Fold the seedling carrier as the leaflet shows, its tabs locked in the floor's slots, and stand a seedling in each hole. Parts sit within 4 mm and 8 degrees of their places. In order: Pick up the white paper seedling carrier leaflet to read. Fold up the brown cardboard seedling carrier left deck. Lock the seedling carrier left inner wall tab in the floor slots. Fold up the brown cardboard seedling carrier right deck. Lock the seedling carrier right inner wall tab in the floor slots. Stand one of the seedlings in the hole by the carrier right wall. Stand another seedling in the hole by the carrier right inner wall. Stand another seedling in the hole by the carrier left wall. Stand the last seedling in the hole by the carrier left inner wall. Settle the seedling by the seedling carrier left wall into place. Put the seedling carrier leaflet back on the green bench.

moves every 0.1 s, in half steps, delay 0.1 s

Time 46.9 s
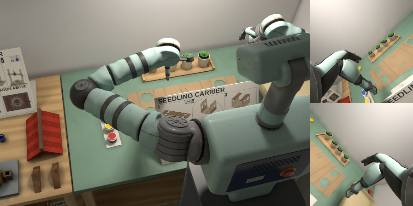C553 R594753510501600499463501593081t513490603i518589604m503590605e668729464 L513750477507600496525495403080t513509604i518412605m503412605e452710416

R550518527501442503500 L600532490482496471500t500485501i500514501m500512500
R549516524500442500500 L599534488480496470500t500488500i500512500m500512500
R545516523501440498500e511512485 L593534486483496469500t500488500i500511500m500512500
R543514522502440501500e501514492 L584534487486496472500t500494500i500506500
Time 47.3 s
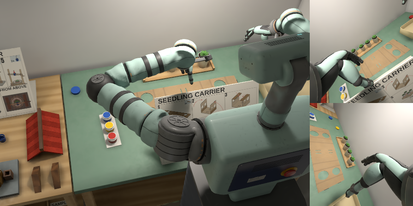C553 R606758517500600499423500564081t513490603i518589604m503590605e677732456 L539759474531593481525472407050t513492605i518430606m504429605e463719428

R543514522502440501500e493508502 L574534492488498477500t500489499i500505499m500503499
R543516522503442499500e484504512 L558534498494498487500t500499500i500502500m500502500
R539516521503446499500 L539532502t500499500i500502500
R524506512500466500500 L520518502501500498500t501485497i500511498m500507499
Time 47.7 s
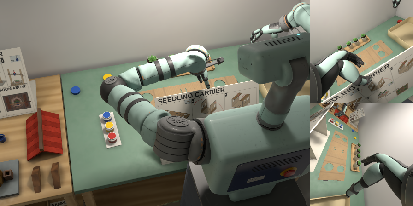C553 R615761522499600500405499530081t513490603i518589604m503590605e676734457 L552766473541588476523464410040t513486604i518434605m504433605e470726431

R508498502501488498500 Lt500499500i500502500m500502500
R499496496 L497498495t500493499i500505500m500503500
Lt499506501i500496501m500499501
L497500495t500500501i500501500m500502500
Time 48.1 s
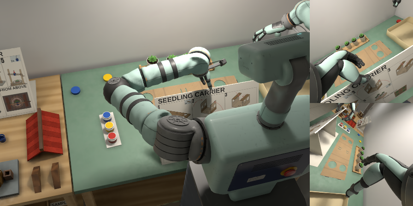C553 R617762523500600500402500520081t513490603i518589604m503590605e674733458 L554768473541588476523464409029t513480604i518440605m504437605e472728432

L499516485t500498501i500504500m500505500
L500534473500502500500t500496500
L500534473t500495500i500504500m500505500
L502524480t500495500i500505500m500505500
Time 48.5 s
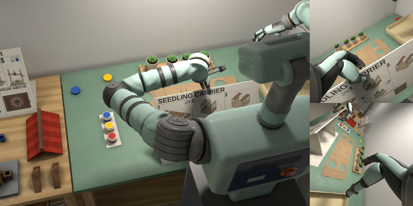C553 R617762523500600500402500520081t513490603i518589604m503590605e674733458 L554773470541588476522464409024t513479605i518443605m504441605e472731430

L501510490m500505500
Lt500496500i500505500m500505500
L499498497t500495500i500505500m500505500
Lt500495500i500505500m500505500
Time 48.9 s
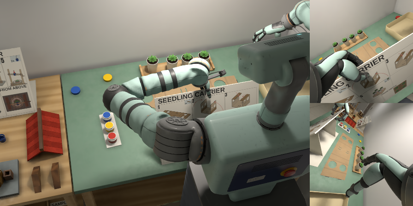C553 R617762523500600500402500520081t513490603i518589604m503590605e674733458 L554775468541588476522464409013t513474605i518448605m504447605e472734429

Lt500495500i500505500m500505500
Lt500495500i500505500m500505500
Lt500495500i500505500m500505500
Lt499500500i500505500m500505500
